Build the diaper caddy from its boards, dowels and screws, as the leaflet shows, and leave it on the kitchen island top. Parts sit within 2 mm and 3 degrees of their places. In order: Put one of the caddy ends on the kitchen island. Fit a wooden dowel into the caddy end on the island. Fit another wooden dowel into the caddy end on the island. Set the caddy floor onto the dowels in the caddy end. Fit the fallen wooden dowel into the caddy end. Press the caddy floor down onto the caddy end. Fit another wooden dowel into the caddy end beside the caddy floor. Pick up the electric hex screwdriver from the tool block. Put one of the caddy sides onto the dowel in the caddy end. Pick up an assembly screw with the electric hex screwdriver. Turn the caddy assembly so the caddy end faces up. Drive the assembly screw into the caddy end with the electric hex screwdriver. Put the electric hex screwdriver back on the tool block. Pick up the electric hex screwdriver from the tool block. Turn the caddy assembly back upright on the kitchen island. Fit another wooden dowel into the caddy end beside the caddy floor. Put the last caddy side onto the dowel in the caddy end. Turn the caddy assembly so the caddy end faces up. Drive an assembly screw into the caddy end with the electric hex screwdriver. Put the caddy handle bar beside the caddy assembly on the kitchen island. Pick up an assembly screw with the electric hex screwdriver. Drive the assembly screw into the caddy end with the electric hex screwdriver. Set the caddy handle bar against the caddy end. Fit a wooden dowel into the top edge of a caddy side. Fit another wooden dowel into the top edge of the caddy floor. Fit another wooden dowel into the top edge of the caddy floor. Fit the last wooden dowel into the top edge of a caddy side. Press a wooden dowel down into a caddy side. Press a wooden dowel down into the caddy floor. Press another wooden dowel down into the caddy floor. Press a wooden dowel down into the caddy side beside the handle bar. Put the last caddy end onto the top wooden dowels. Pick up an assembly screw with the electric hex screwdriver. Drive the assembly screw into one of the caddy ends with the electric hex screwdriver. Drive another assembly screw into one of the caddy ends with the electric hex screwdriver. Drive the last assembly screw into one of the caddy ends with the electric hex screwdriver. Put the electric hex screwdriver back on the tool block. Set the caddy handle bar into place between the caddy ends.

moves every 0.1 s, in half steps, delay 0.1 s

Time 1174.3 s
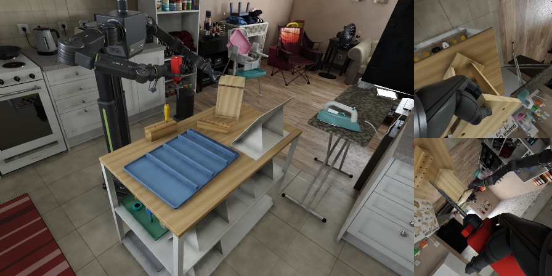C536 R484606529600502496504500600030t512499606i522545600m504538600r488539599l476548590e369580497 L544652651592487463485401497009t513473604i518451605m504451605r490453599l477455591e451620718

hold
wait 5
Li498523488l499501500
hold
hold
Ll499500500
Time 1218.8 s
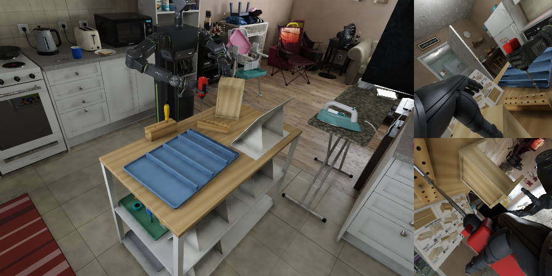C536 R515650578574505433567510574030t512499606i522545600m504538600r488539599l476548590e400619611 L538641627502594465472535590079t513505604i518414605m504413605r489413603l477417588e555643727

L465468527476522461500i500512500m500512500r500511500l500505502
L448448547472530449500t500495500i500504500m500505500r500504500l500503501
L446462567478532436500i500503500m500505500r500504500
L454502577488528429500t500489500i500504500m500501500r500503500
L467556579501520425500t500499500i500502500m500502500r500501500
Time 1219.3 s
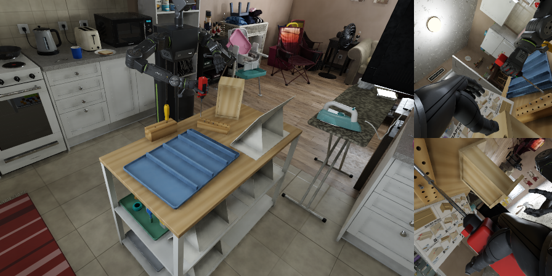C536 R515650578574505433567510574030t512499606i522545600m504538600r488539599l476548590e400619611 L530635636527581448507553585057t513495604i518426605m504425605r489424602l477424591e558644735

L479594573508514425500m500501500r500502500
L486620566511510428500i500499500e497534564
L491630559510506429500t500502500e490538561
L492630558508504428500
L490626556506504424500
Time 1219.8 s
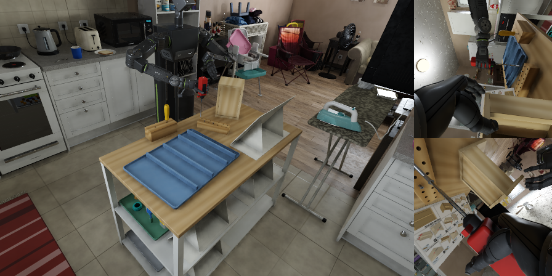C536 R515650578574505433567510574030t512499606i522545600m504538600r488539599l476548590e400619611 L528658649563558448538535586056t513495604i518426605m504426605r489426602l477424591e558651749

L488610552506502421500
L491594548504500420500
L502578543505496419500
L518568537507492422500e472534522
L552552516510490436500e487518518
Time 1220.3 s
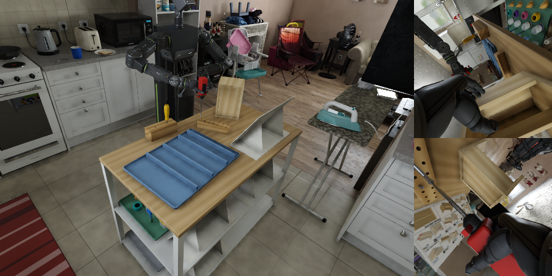C536 R515650578574505433567510574030t512499606i522545600m504538600r488539599l476548590e400619611 L529677658585516450549505587057t513495604i518426605m504426605r489426602l477424591e552660756

L582536498511488456500e503498509
L594518480507492476500e517480500
L587508473e522474493
L566500475
L547498481
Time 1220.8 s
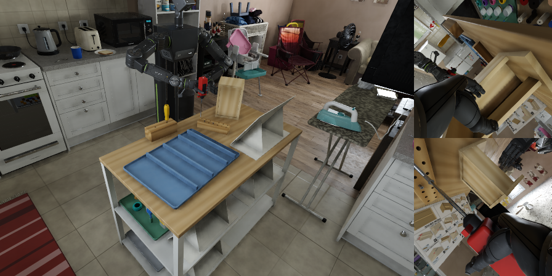C536 R515650578574505433567510574030t512499606i522545600m504538600r488539599l476548590e400619611 L546682655589500455545491589057t513495604i518426605m504426605r489426602l477424591e554658757

L526496491
hold
L502498501
hold
hold
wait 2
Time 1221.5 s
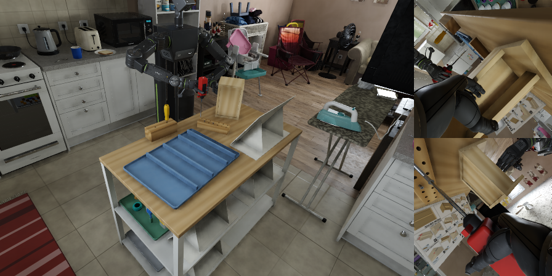C536 R515650578574505433567510574030t512499606i522545600m504538600r488539599l476548590e400619611 L549682653589500455545492589057t513495604i518426605m504426605r489426602l477424591e555657756

L499500502
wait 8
L508498498
L522498493
L536498486
L547498481
L554498479
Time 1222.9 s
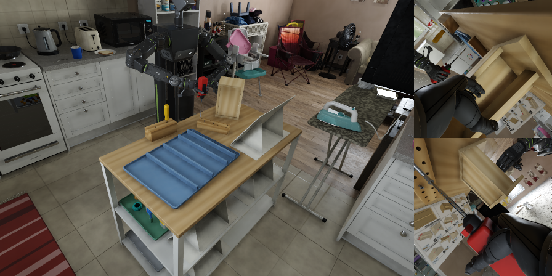C536 R515650578574505433567510574030t512499606i522545600m504538600r488539599l476548590e400619611 L553682651589500455545491589057t513495604i518426605m504426605r489426602l477424591e555656756

L555498477
L555498477
L555498477e511484481
L549498478
L544498482500498500500
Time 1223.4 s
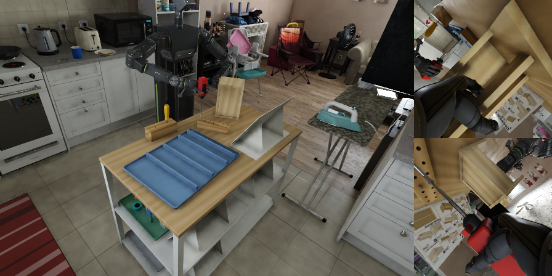C536 R515650578574505433567510574030t512499606i522545600m504538600r488539599l476548590e400619611 L565682646589500455544492589057t513495604i518426605m504426605r489426602l477424591e557653753

L535498488
L527498492
L518498495
L512498496
hold
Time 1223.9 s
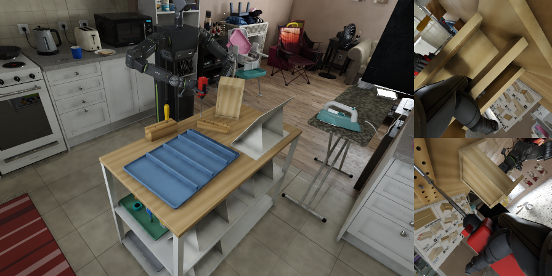C536 R515650578574505433567510574030t512499606i522545600m504538600r488539599l476548590e400619611 L571682643590500456544491590057t513495604i518426605m504426605r489426602l477424591e558652751

Ll500502501
hold
hold
R501496506 Ll500501500
Ll500499500
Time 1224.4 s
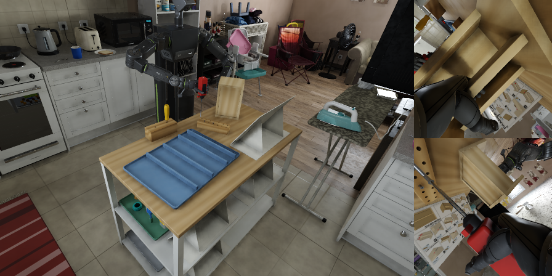C536 R515650578574505433567510574030t512499606i522545600m504538600r488539599l476548590e400619611 L572682642590500456544491590057t513495604i518426605m504426605r489426602l477425592e558652751

hold
hold
Ll500498499
Lt501489500i500512500m500511500r500511500l500491496
L501498503t503476500i501512501m499513501r499514501l501487494
Lt504465496i501520497m500519495r499519497l502488494
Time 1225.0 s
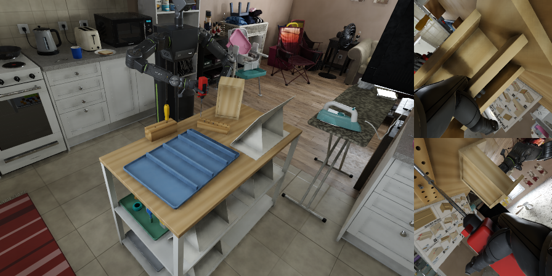C536 R515650578574505433567510574030t512499606i522545600m504538600r488539599l476548590e400619611 L572682642590500456544491590047t513491605i518432606m504431606r489431603l477423591e558652751

Lt506460486i501520495m500519493r500519495l501488493
Lt507460475i500519494m501518492r501518494l500494496
Lt507466468i499518492m501516490r502517492l499499499
Lt506472464i498517491m501515489r502516490l499502502
Lt505476462i496518492m500514488r502515489l499503502
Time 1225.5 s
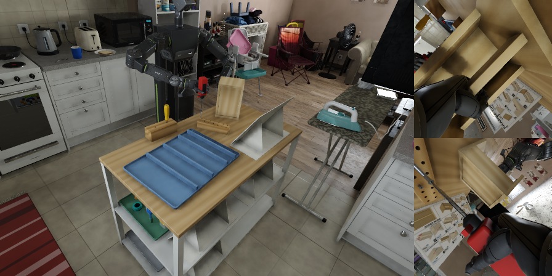C536 R515650579574505433567510574030t512499606i522545600m504538600r488539599l476548590e400619611 L572682642590500456544491589000t520447591i522446604m505458595r490459595l477411584e558652751

Lt504480461m500512487r502513488l500503502
Lt505486468m500510486r502511487l500501501
Lt507487473m500509485r503510486l501506503
L499498502500500500500
Lm500504488r500505487l500499500
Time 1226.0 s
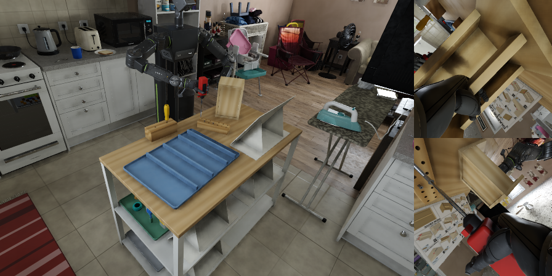C536 R515650579574505433567510574030t512499606i522545600m504538600r488539599l476548590e400619611 L572682642590500456544491589000t516437577i519451601m505472578r494477576l477415587e558652751

Lr498505486l500499500
Lm500503489r497505485
Lm500503489r497503485l501503501
Lr498501488l501503501
Lm500503489r499501492
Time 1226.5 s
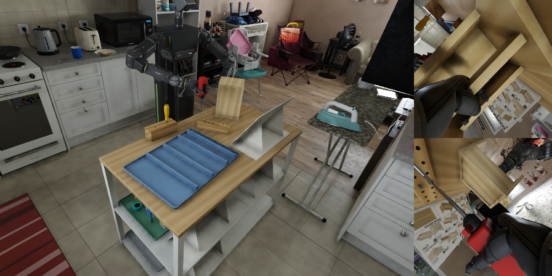C536 R515650578574505433567510574030t512499606i522545600m504538600r488539599l476548590e400619611 L572682642590501456544490589000t516436577i519451601m505472574r491481560l478417588e558652751

hold
R506494509499498502500
R525486520493496503500
R547472537487492505500
R568458559475488507500 Lm500503489l497498500
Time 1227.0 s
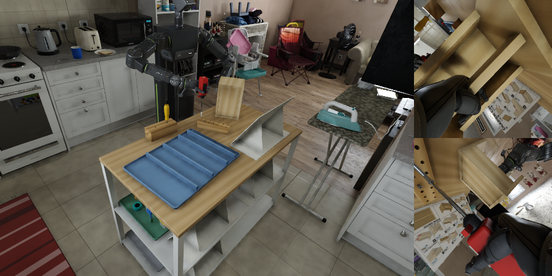C536 R517649580575504434565512575030t512499606i522545600m504538600r488539599l476548590e402619610 L572682642590501456544489589000t516436576i519451601m505471574r491480558l478418588e558651751

R577444578465484512500 Ll496499500
R578432588458482515500 Ll495501501
R574422590457484516500e562484487 Ll496501501
R567414590461488517500e564478488 Ll499501501
R558408591470490518500 Ll503500500
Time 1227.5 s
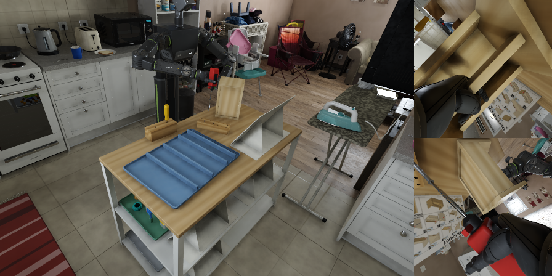C536 R534636596582495442555538574030t512499606i522545600m504538600r488539599l476548590e413618608 L572682642590501456544489589000t516436576i519451601m505471574r491480559l473418589e558651751

R550402593482494519500
R544398594493498517500
R539398595506500516500
R537398598518500513500
R537402601529498510500
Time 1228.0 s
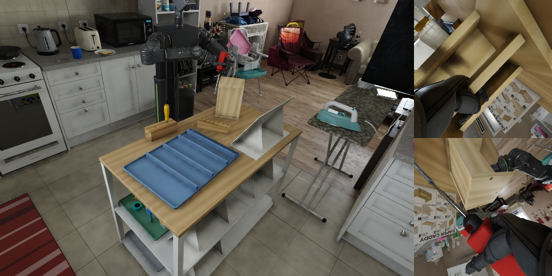C536 R545616615584501445547551572030t512499606i522545600m504538600r488539599l476548590e428608607 L572682642590501456544489589000t516436576i520451601m505471574r491480559l476417589e558651751

R542408602537496503500
R551416601541492497500
R563426599542488488500
R577442592540486477500
R581466580535486471500
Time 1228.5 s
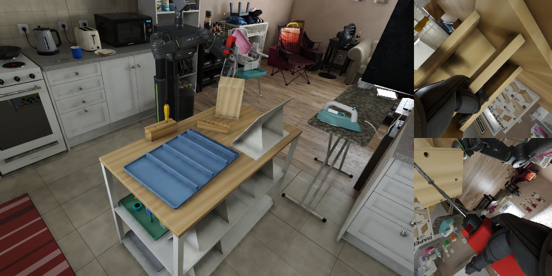C536 R556598636586514452543529585030t512499606i522545600m504538600r488539599l476548590e446602610 L572682642590501456544489589000t516436576i520451601m505470574r491480559l476417589e558651751

R567504558522488472500
R544530535512492476500
R519542518
R505536506
R498522503499498497500
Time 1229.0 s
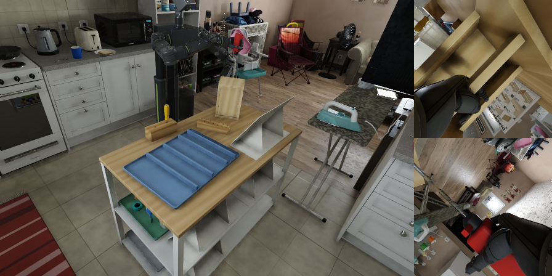C536 R568600646591506459541510591030t512499606i522545600m504538600r488539599l476548590e454614613 L572682642590501456544489589000t516436575i520451601m505470574r491480559l476417589e558651751

hold
hold
hold
hold
Ll499494496
Ll499491495
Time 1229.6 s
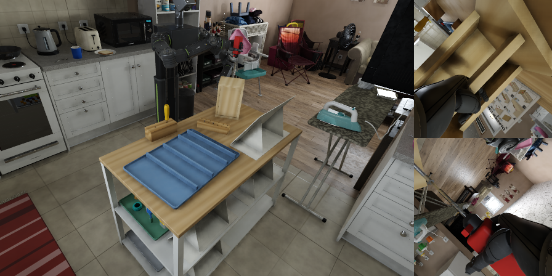C536 R568602646591505459540510591030t512499606i522545600m504538600r488539599l476548590e454615613 L572682642590501456544489589000t516436575i520450601m505470574r491480559l476417588e558651751

R496498499 Ll499490494
R496500499 Ll500492494
Ll500497498
Ll501503502
hold
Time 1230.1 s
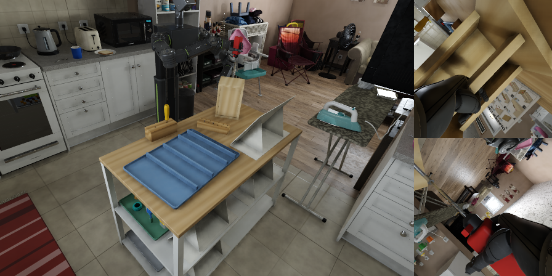C536 R568603646591505459540510591030t512499606i522545600m504538600r488539599l476548590e454615613 L572682642590501456544489589000t516436575i520450601m505470574r491480559l476408583e558651751

hold
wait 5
R496502502
R495506504
R495508504499500502500
R495508504
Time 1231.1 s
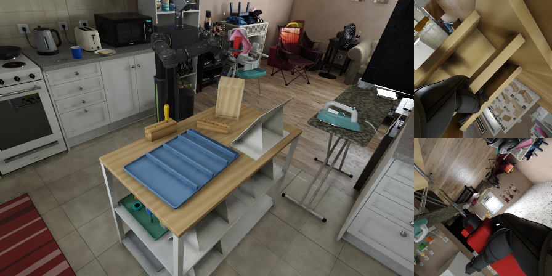C536 R568603646591505459540510591030t512499606i522545600m504538600r488539599l476548590e453616613 L572682642590501456544489589000t516436575i520451601m505470574r491480559l476411585e558651751

R496508502
R496508502
R496508502
R496508502
R496508502
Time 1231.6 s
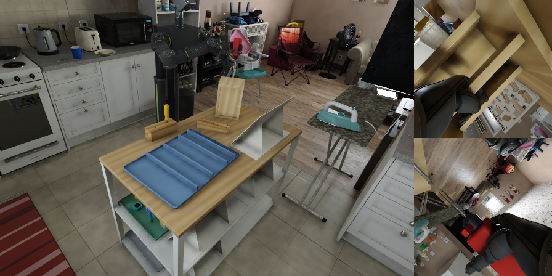C536 R567606646591505459540511591030t512499606i522545600m504538600r488539599l476548590e453617613 L572682642590501456544489589000t516436575i520451601m505470574r491480559l476411585e558651751

R497506501
R499504502
hold
hold
R496498502
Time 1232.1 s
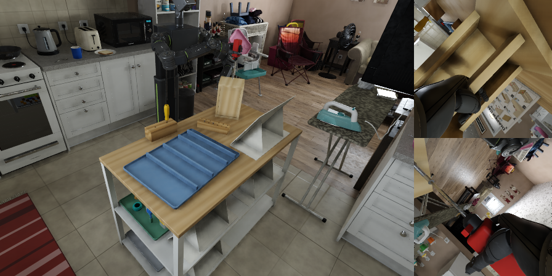C536 R567607646591505459540511591030t512499606i522545600m504538600r488539599l476548590e453618613 L572682642590501456544489589000t516436575i520451601m505470574r491480559l476411585e558651751

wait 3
R498502503
R498508503
R498510503
R497510501
R497508501
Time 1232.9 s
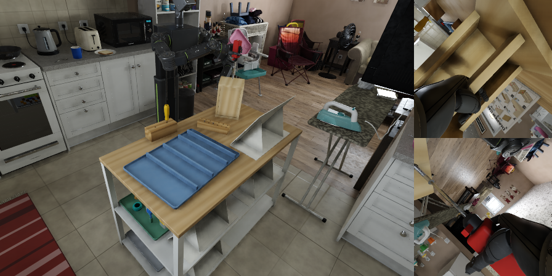C536 R567609646591505459540511591030t512499606i522545600m504538600r488539599l476548590e453619613 L572682642590501456544489589000t516436575i520451601m505470574r491480559l476411585e558651751

R497506501
hold
hold
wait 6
R496500502
hold
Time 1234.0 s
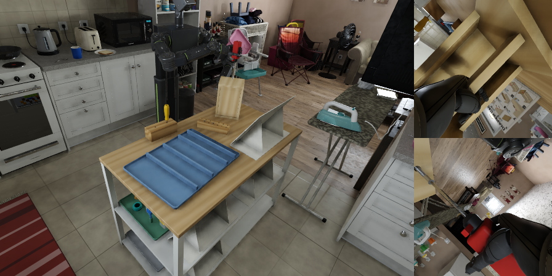C536 R567610646591505459540511591030t512499606i522545600m504538600r488539599l476548590e453620613 L572682642590501456544489589000t516436575i520451601m505470574r491480559l476411585e558651751

hold
R499500502
hold
hold
hold
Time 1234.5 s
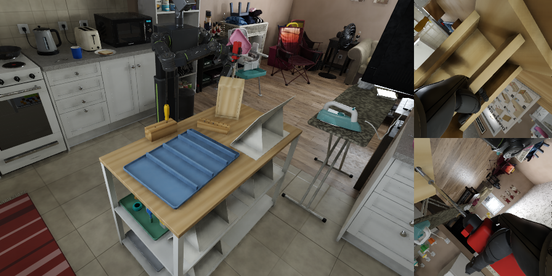C536 R567610646591505459540511591030t512499606i522545600m504538600r488539599l476548590e453620613 L572682642590501456544489589000t516436575i520451601m505470574r491480559l476411585e558651751

R496498502
R496502502
R496506502
R498510503499500497500
R499512502
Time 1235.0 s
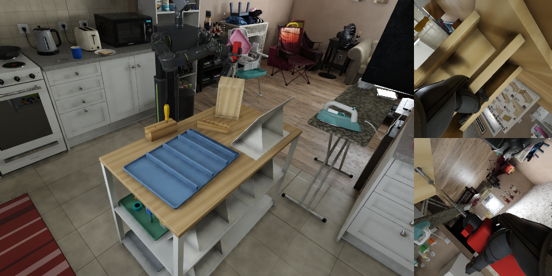C536 R567611646591505459540511591030t512499606i522545600m504538600r488539599l476548590e453621613 L572682642590501456544489589000t516436575i520450601m505470574r491480559l476411585e558651751

R499516502
R500518500
R500520500 L497498501
R501520498
R501522498
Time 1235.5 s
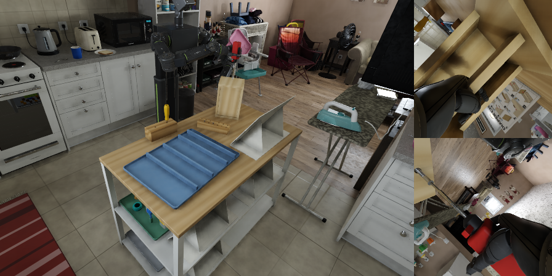C536 R567611647592504460539511591030t510499606i522545600m504538600r488540599l475549590e452621613 L572682642590501456544489589000t516436575i520450601m505470574r491480559l476411585e558651750

R502522497499502497500
hold
R502522497
R501522498
R501522498
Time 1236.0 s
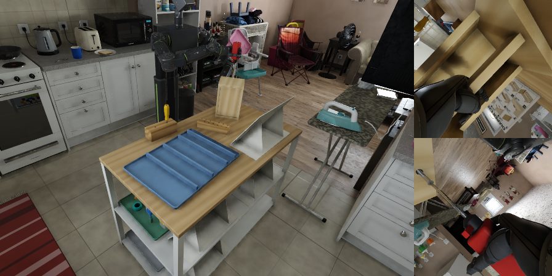C536 R567612647592504460539511591030t510499606i522545600m504538600r488540599l475549590e452621613 L572682642590501456544489589000t516436575i520450601m505470574r491479559l476411585e558651750

R501522498
R502522497
hold
hold
hold
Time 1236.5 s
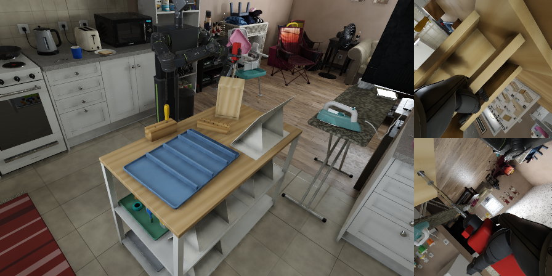C536 R567613646592504461539511591030t510499606i522545600m504538600r488540599l475549590e452622613 L572682642590501456544489589000t516436575i520450601m505470574r491479559l476411585e558651750

R501518498501504498500
hold
R501516498500504500500
hold
hold
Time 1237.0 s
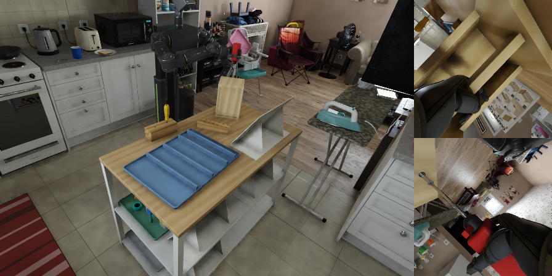C536 R567613646592505461539511592030t510499606i522545600m504538600r488540599l475549590e452622613 L572682642590501456544489589000t516436575i520450601m505470574r491479559l476411585e558651750

hold
R498510499
hold
hold
hold
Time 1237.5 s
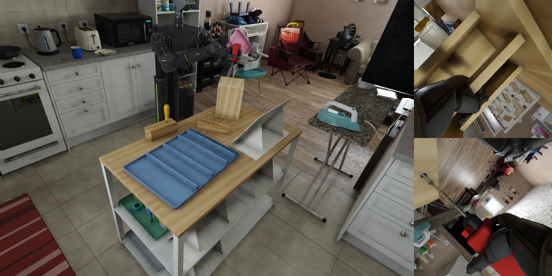C536 R567614646592505461538511592030t511499606i522545600m504538600r488540599l475549590e452622613 L572682642590501456544489589000t516436575i520450601m505470574r491480559l476411585e558651751

hold
hold
hold
hold
hold
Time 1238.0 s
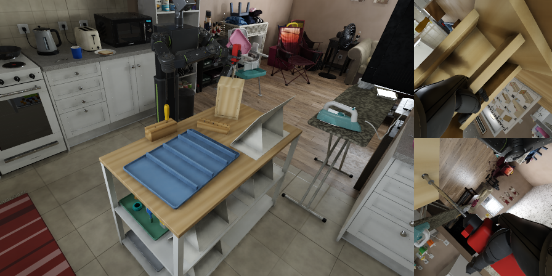C536 R567615646592505461538511592030t511499606i522545600m504538600r488540599l476549590e452622613 L572682642589501455545489589000t516436575i520450601m505470574r491479559l476411585e558651751

hold
hold
hold
hold
hold
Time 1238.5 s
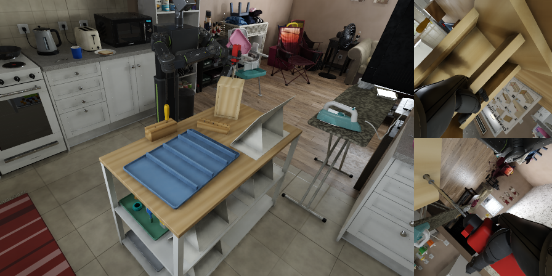C536 R567615646592504461538511592029t512499606i522545600m504538600r488540599l476549590e452623613 L572682642589501455545489589000t516436575i520450601m505470574r491479559l476411585e558651751

hold
hold
R499498502500508500500
hold
hold
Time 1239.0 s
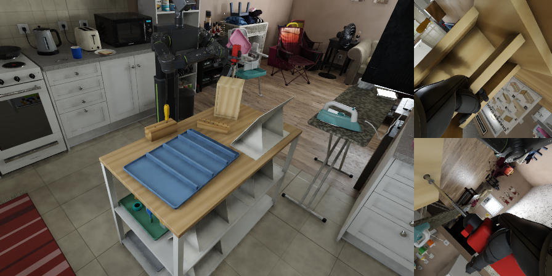C536 R567615646592504461539511591029t512499606i522545600m504538600r488540599l476549590e452623614 L572682642589500454545489588000t516436575i520451601m505470574r491479559l476411585e558651751

hold
hold
R499502502
R499506502
R499510502501502498500
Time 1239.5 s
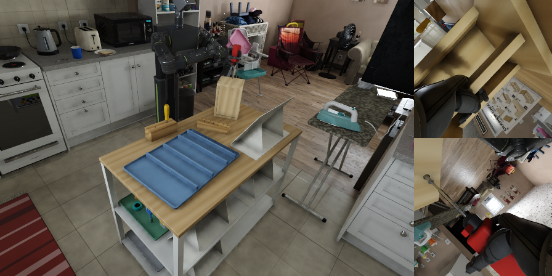C536 R567615646591504459540511591030t512499606i522545600m504538600r488540599l476549590e452624614 L572682642589500455545489588000t516436575i520451601m505470574r491479559l476411585e558651751

R500514500
R500518500499502497500
R501520498
hold
R502522497
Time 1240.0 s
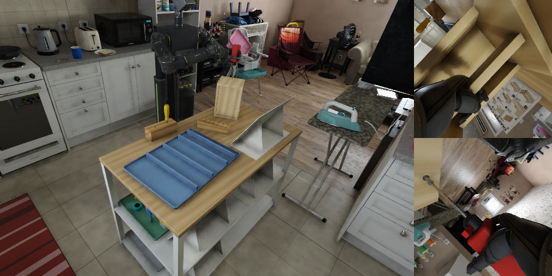C536 R567616647592503460539511591029t510499606i522545600m504538600r488540599l475549590e452624614 L572682642589500455545489589000t516436575i520451601m505470574r491479560l476411585e558651751

R502524497
hold
R503524495
R503526495
hold
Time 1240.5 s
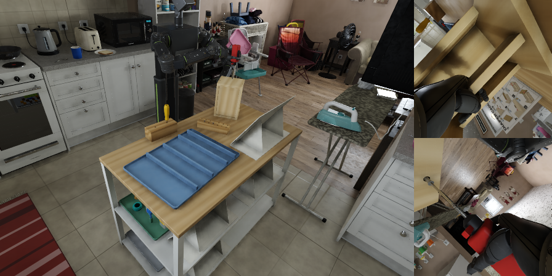C536 R567616647592504461538511592029t510499606i522545600m504538600r488540599l475549590e452624613 L572682642589500455545489589000t516436575i520451601m505470574r491479560l476411585e558651750

R502526497
R504526498
R504526498
R504526498
R502528497
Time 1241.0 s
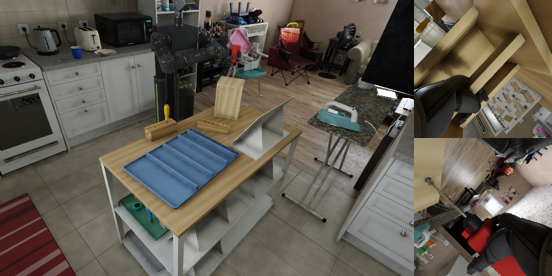C536 R567617647592504461538511592029t509500606i522545600m504538600r488540599l475549590e452624613 L572682642589500455545489589000t516436575i520451601m505470574r491479560l476411585e558651750

hold
R502528497
hold
R504528498
R502528497499508497500
